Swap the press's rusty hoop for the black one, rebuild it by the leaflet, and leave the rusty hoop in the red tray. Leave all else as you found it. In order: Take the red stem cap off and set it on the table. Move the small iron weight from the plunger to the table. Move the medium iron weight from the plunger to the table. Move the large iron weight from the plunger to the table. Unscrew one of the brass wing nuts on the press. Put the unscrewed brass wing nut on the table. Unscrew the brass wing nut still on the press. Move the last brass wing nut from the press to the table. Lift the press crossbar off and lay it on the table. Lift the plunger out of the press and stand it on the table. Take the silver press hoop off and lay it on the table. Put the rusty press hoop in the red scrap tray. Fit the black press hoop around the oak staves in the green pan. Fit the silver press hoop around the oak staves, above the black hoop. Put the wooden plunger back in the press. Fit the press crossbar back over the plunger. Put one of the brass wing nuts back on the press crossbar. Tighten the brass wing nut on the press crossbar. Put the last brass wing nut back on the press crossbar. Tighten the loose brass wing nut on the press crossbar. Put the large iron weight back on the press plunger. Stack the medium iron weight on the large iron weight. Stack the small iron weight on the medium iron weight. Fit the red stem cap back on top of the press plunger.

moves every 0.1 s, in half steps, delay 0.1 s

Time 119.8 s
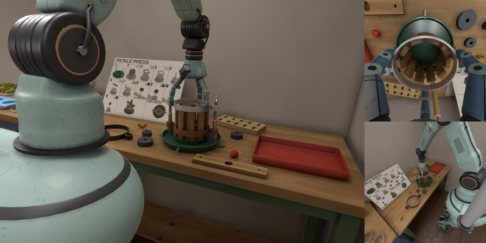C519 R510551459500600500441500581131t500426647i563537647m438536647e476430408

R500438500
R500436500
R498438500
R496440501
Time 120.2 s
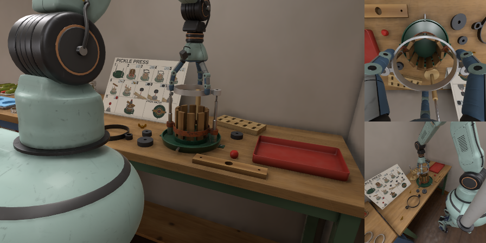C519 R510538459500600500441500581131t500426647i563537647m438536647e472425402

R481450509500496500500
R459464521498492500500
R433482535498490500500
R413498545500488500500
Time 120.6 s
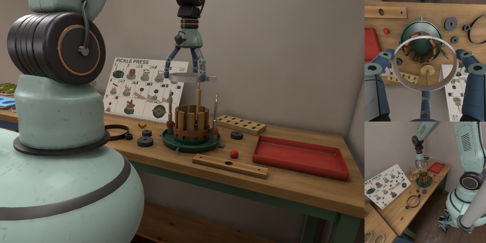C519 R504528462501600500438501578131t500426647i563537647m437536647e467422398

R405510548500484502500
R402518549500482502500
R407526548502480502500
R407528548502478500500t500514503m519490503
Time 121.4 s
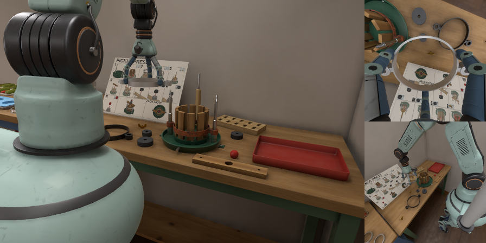C519 R463539483501600499418501557131t500426647i563537647m438536647e456427411

R411542544500476502500
R413544545500476500500
R413548545502478500500
R413550543502478502500
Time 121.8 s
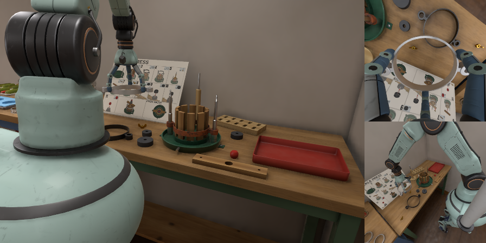C519 R444548493501600499409501542131t500426647i563537647m438536647e448434422

R416554541500478502500
R418558539500480502500
R422564538502482500500
R426570536502482500500
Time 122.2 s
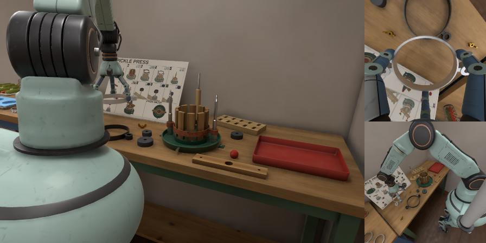C519 R426561502500600499404500527131t500426647i563537647m438536647e439445433

R437576532502484502500
R450582525502488502500
R472576514502492500500
R491562505
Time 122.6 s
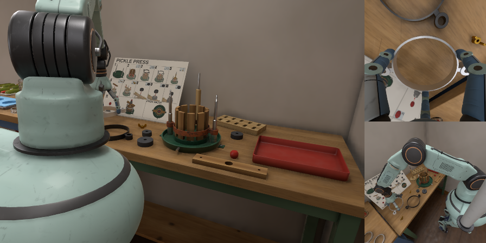C519 R413578508500600499401500516131t500426647i563537647m438537647e431460442

R500542500
R502528498t500511502i484491503m514493502
R502512500t500504501i495497501m505498501
Rt500499500i501501500m499500500
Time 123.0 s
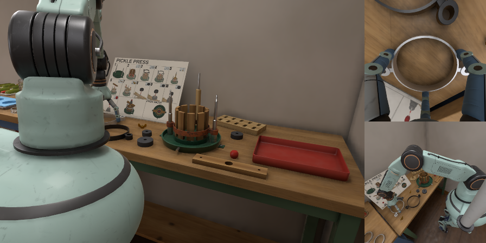C519 R413586508500600501401500515131t500426647i563537647m437537647e429467445

R500504500498500500500t500497500i503501500m497501500
Rt500495500i504502501m496502501
Rt500493499i506503500m494503500
Rt500495500
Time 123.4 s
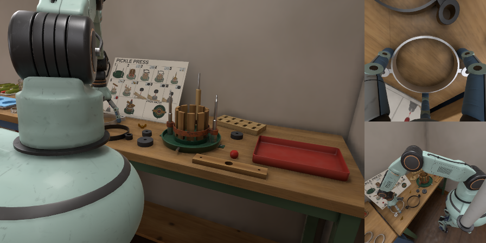C519 R413587508500600500401500515141t500421647i568540647m433539647e429468446

Rt500498500
hold
Rm499500500
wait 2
R500486500
R500470500t500506500i494496501m505497500
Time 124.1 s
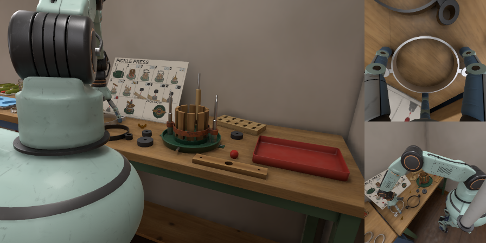C519 R413586508500600500401500515142t500418647i571542646m429541647e429468446

R500454500t500512500i489493501m511494500
R502444498i489494500
R511444493498506498500t500509499i491495499m509495499
R522450489497512495500t500506499i491495499m509495499
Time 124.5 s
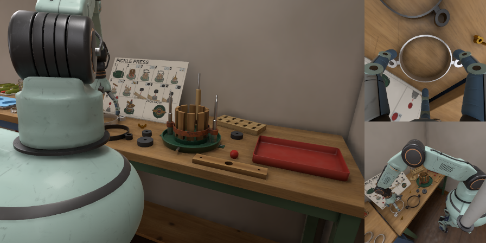C519 R413576508500600500401500516125t500429647i560535647m439535647e430462443

R530456484497516494500t500506500i490494500m510494500
R537460481497518494500t500506500i489494500m511494500
R541464479497520492500t500507500i489494500m511494500
R545468478497520492500t500508500i490494500m510494500
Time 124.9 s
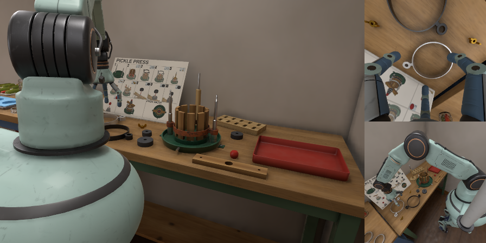C519 R420567504504600498404505528101t500437647i549528647m451528647e433454439

R545470478497522490500t500508500i490494500m510494500
R546472476497524490500t500508500i490494500m510494500
R546474476497526490500t500509500i490494500m510494500
R548474476500526488500t500509500i490494500m510494500
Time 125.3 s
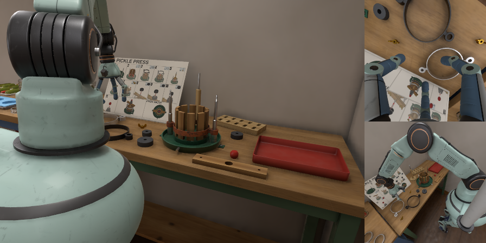C519 R430560499511599495411512544077t500447647i537522647m463522647e436448435

R546476476500526488500t500511500i491495500m509495500
R546476476500526488500t500512500i496497500m504498500
R548478474500528486500t500512500i497498500m504498500
R550478475500528486500t500505500m501499500
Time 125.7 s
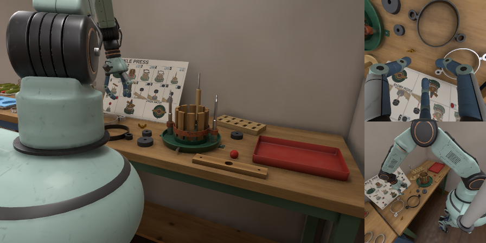C519 R441555494518598492423519561054t500460647i528516647m471517647e440443431

R550478477500528486500t500502499i493496498m507496498
R548480474500528486500t500505500i499500500m501499500
R548480474502526486500t500505499i496498499m505497499
R548480474504526484500t500510498i491495497m509495497
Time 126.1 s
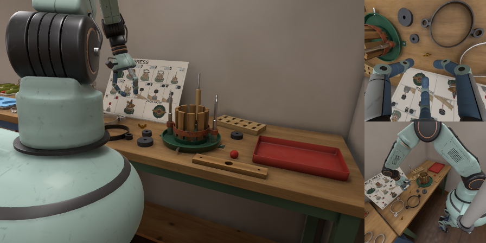C519 R452550488526596488440526576044t500467646i525514646m475514646e443439428

R550482475504526484500t500501500i500499500m501500500
R550482475504526486500t500499501i504502501m495503501
R548482476504526486500
R550482475504524486500
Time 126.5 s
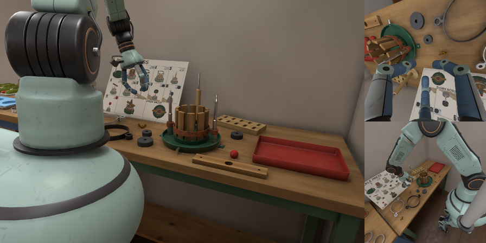C519 R463546482533593486459528587041t500470646i524513646m476514646e446435424

R548482474504522486500
R550482475504522486500
R550482475504520486500
R550484475504518486500
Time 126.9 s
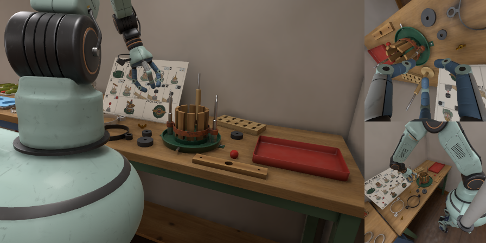C519 R474542476540590482477528593045t500469646i526515646m473516646e449433421

R550484473506518489500
R550484475505516491500
R548484474503512490500
R541490477503510492500
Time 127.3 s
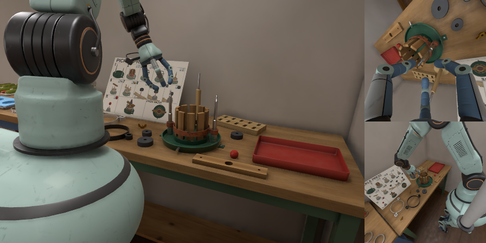C519 R485539471544588481491526596046t500469646i526515646m473516646e452430417

R524516487
R508542497500502498500
R502556500
R500560502
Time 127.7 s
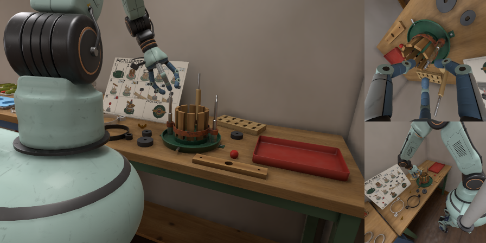C519 R489544468546587480495525597046t500469646i526515646m473516646e454430417

R500562500
R498562498
R500562500
R500562502
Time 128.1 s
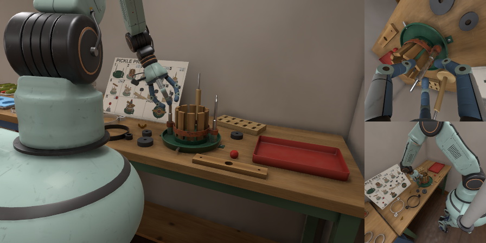C519 R489557468546586480495525597046t500469646i526515646m473516646e455437424

R500560500
R500556500
R500548500
R500536500
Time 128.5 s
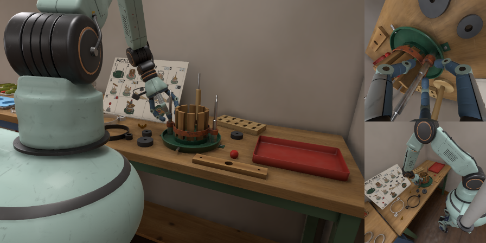C519 R489570468546587480495525597046t500469646i526515646m473516646e456444432

R500526500
R500518498
hold
hold
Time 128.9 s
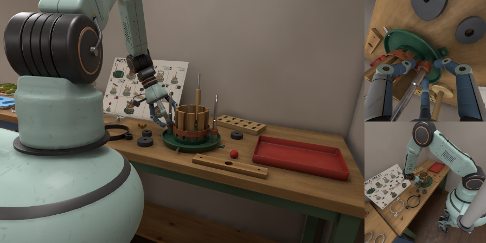C519 R489575468546587480495525597046t500469646i526515646m473516646e457448435

R500500500
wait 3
R502502500502500502500t500505500i497498500m503498500
R504504501
R504504501502500502500t500505500i496498500m503498500
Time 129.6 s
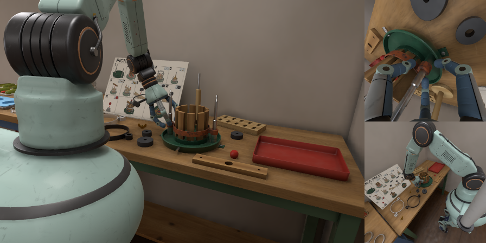C519 R489575468545587480495524597045t500470646i526515646m473515646e457448435

Rt500505500i496498500m503498500
Rt500505500m503498500
Rt500505500i497498500m503498500
Rt500499500i497498500m503498500
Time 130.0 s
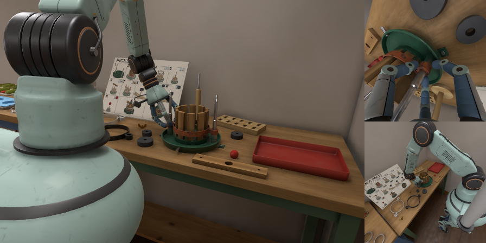C519 R490576468544588481495524597034t500477647i521512646m477513646e457448435

Rt500499500i497498500m503498500
Ri500500501m503498501
Ri501501500m504498500
Rm504498500
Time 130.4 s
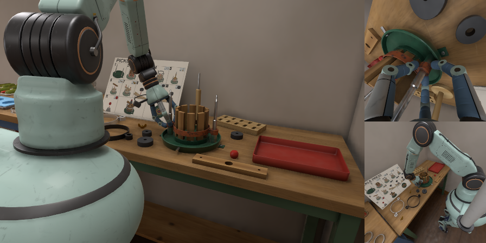C519 R490576468544588481495524597030t500477647i520511647m481511647e457448435

Rm505497500
hold
Rt500505498i494497498m505497497
R500500500498500500500t500512495i486492493m512493492
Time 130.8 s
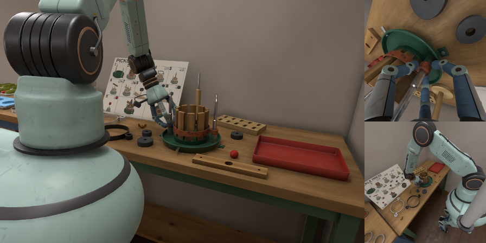C519 R490576468544588481495524597028t500476647i521512646m484509647e457448435

R500498500497500495500t500515494i483490492m515491491
R498496502495500489500t500516493i482489490m518489489
R498494502496500487500t500518491i480487488m520487486
R498492502495500489500t500520491i480486488m522486485
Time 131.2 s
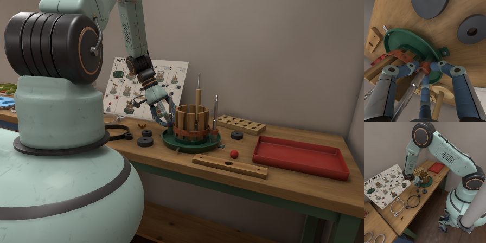C519 R490575468548585479496526596023t500478646i517511645m486509646e456449436

R498486500497500492500t500520490
R498482500497500494500t500521489i479486487m524486483
R498476500t500524487i476484485m526484480
R500476500t500526485i474482482m529482477
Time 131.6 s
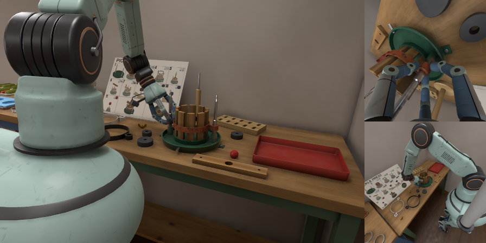C519 R490572468552582477497529596022t500479646i516510644m486508646e454449436

R500486500t500527484i473482480m530481475
R500496500498500498500
Ri473481481
hold
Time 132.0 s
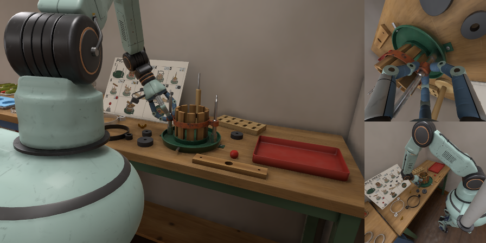C519 R490570468553582477498529596021t500479646i515510644m486508646e454447435

R498496500
R498480500
R500462500t500527484i475481482
R500454500
R500452500500500500500
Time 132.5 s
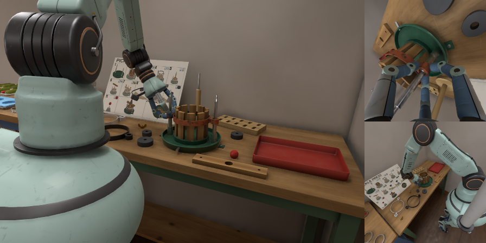C519 R490566468553582477497529596021t500479646i515510644m486508646e454445433

R500450500
R500446500500500500500
R500444500
R500444500500500500500
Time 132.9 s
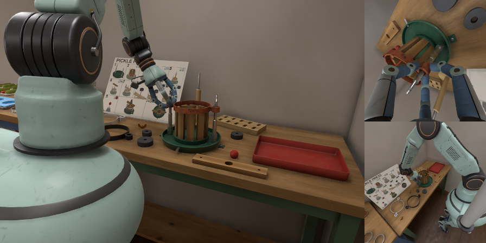C519 R490555468552582477497528596021t500479646i515510644m486508645e454438427

R500444500m529480475
R500446500500500500500
R500448500i476480483
R500456500
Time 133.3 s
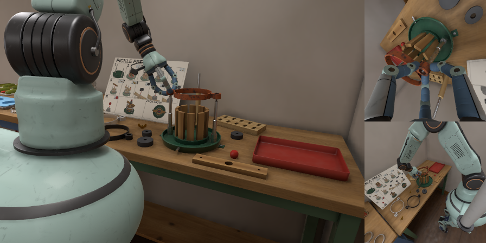C519 R490543468551583478497527596021t500479646i515510644m486508645e453432420

R500472500498500500500
hold
hold
Ri474482482m527479476
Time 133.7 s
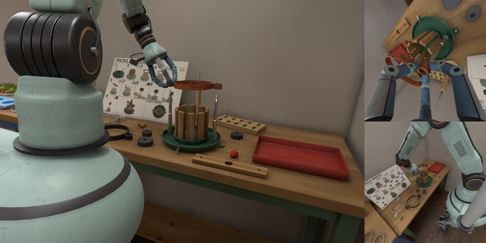C519 R490537468550583478496528596021t500479646i517509644m487508645e453430417

R502498498
R517488494500502498500
R536480491500504500500
R565484483500506500500
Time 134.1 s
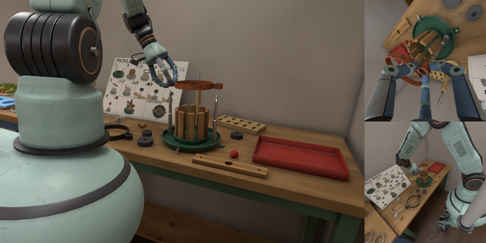C519 R491536468550583478497528596021t500478646i517509644m487508645e454429416

R590492476500508500500
R605500472500512500500i475483483m526478476
R607506470500514498500
R607512470500514498500
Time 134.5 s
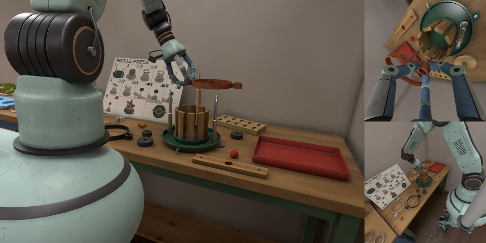C519 R509535463548584475503527596021t500478646i517509644m487508645e462429414

R605516472500514498500
R605518472500516498500
R605520472500516498500
R605524472500516498500
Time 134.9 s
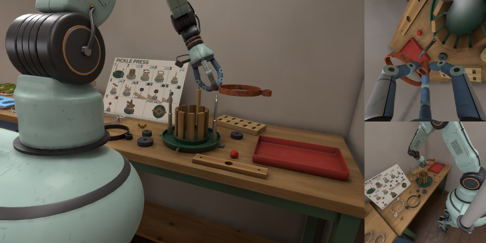C519 R532538457544585470514527595021t500478646i516509644m487508645e473433415

R603528472500516498500
R601532471500516498500t500528483i476483484m526478476
R601534473498516498500
R598538475498516498500
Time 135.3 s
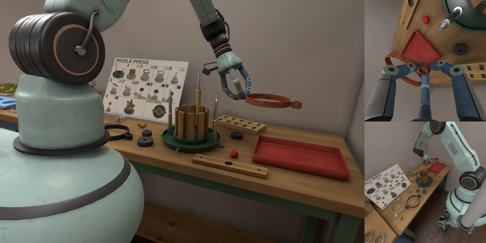C519 R554544450539585465526526593021t500478646i516509644m487508645e487442417

R596544475499514496500
R590554474499514496500
R584562475498512498500
R567566483498510498500
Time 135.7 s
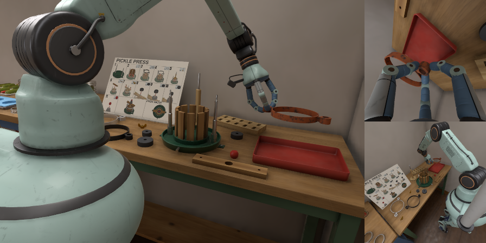C519 R575554445535584460537527589021t500478646i517509644m487508645e501456419

R548564488499508496500
R525552495
R510534499
R502516500500500498500i477483485m526477476
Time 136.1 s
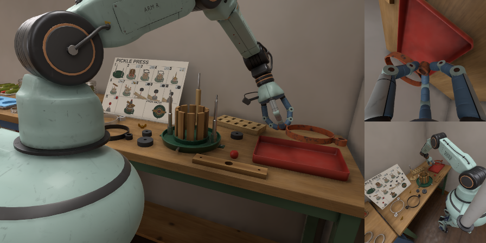C519 R587567442533584457542527586021t500478646i517509644m487508645e510470420

hold
hold
hold
hold
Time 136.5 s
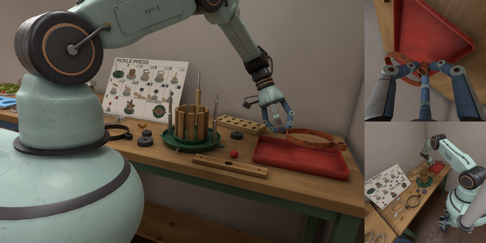C519 R587570441534584457542527587021t500478646i517509644m487507645e511472420

R498512500504500503500t500528484i479485487m524478477
R496526499509500507500t500527484i480485488m523478478
R496534499511500510500t500526485i481486489m522478479
R498532502513500510500
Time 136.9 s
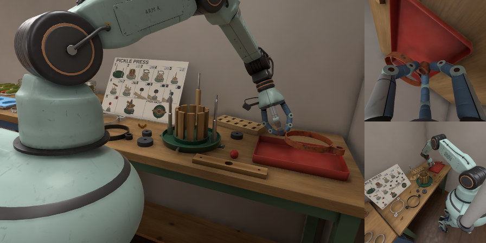C519 R587573442531586461542525587021t500478646i517509644m487507645e511472420

R498530500513500510500i482486490m521479481
R498526498513500510500t500525486
R498520500511500510500i483486491
R500516498511500510500
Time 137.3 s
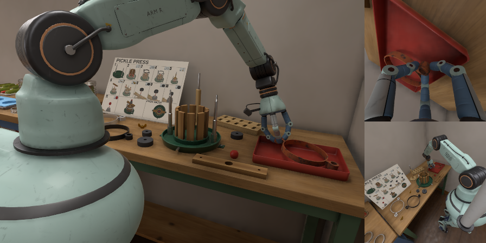C519 R586580442524592469540519590021t500478646i517509645m487507645e514474417

R500516498513500510500
R500514498513500510500
R502514498513500510500m520479482
R502514498513500510500t500519490i487490492m517487488
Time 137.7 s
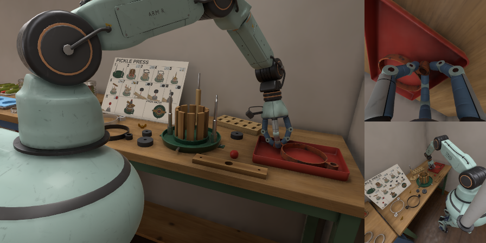C519 R586583442517596478539514591021t500478646i516509646m487507645e517475415

Rt500507498i496497498m505494497
R500502500504500503500t500499500i501501500m499500500
R500502500t500496500i503502500m497501500
Rt500495500i505503500m496502500
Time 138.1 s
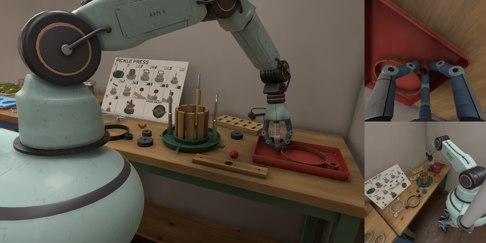C519 R586585442513598483538511592022t500477646i516509646m486508646e518476413

Rt500491500i511506501m487507500
Rt500493500i513507501m488506501
Rt500497500i513507501m491505501
R500502500i512507502m497502501
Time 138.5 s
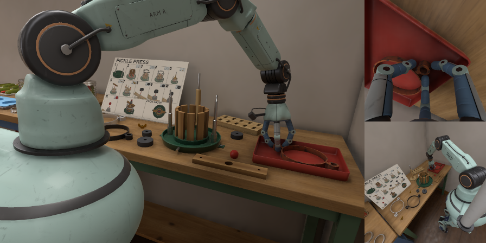C519 R586585442513598484538510592039t500469646i521512645m477513646e518476413

Ri510506502
hold
Ri508505503
Ri508505503
R500502500
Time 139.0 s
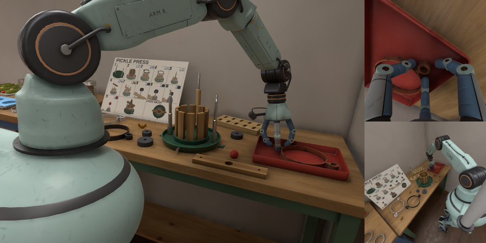C519 R586585442512598484538510592046t500469646i527515645m474515647e518476413

R500490500i507505504
R500476502
R500458502i501501501
R500444500t500493501i501500499m493504500
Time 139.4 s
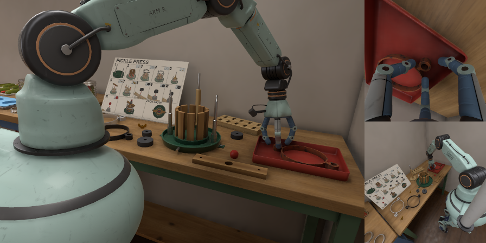C519 R586581442512598484538510592051t500469646i534520649m474515647e518474412

R498434500t500481500i510505498m483510500
R496428499500498500500t500470500i521512498m474515500
R484418496500494502500t500464500i529517499m468518500
R467408489499492504500t500467500i526515500m472516500
